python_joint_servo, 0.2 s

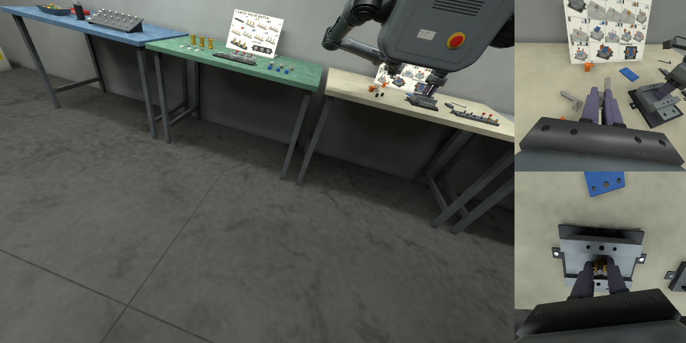R joints 98 42 -124 76 -65 13 -69, 559 -375 905, 0 -1 -100, 23 -97 1, 26. L joints 61 17 -92 103 7 -62 -107, 550 -121 994, 82 -39 -42, -43 -90 0, 12. Torso joints 438. Base. Camera -1075 378 1232, 77 11 -63, 26 -95 16
right.servo_j([1.718, 0.738, -2.157, 1.319, -1.130, 0.219, -1.209])
right.gripper.move(0.026)
left.servo_j([1.061, 0.301, -1.613, 1.791, 0.124, -1.089, -1.859])
left.gripper.move(0.012)
torso.move(0.438)
base.move(0.000, 0.000, 0.000)

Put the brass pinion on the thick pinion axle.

right.servo_j([1.717, 0.739, -2.155, 1.319, -1.131, 0.218, -1.203])
right.gripper.move(0.041)
left.servo_j([1.063, 0.301, -1.616, 1.792, 0.129, -1.089, -1.860])
left.gripper.move(0.000)
